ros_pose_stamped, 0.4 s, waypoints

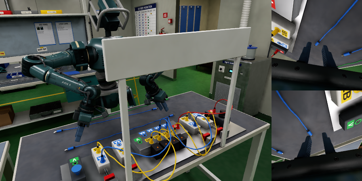R 472 -335 76, 4 -44 -90, 98 -17 13, 30. L 458 136 79, 5 48 -88, -95 -26 -19, 30. Base. Camera 1161 -384 530, -83 42 -36, 46 89 -4
right_pose: {position: {x: 0.4720, y: -0.3352, z: 0.0759}, orientation: {x: 0.754, y: 0.617, z: -0.124, w: 0.188}}
right_gripper: {position: 0.0304}
left_pose: {position: {x: 0.4583, y: 0.1363, z: 0.0787}, orientation: {x: -0.783, y: 0.571, z: 0.123, w: 0.214}}
left_gripper: {position: 0.0304}
base: {forward: 0.0000, left: 0.0000, turn_left: 0.000}

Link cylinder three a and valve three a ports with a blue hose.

right_pose: {position: {x: 0.4416, y: -0.3387, z: 0.0450}, orientation: {x: 0.654, y: 0.656, z: -0.263, w: 0.268}}
left_pose: {position: {x: 0.4435, y: 0.1654, z: 0.0492}, orientation: {x: -0.651, y: 0.658, z: 0.267, w: 0.267}}
base: {forward: 0.0001, left: 0.0000, turn_left: 0.000}
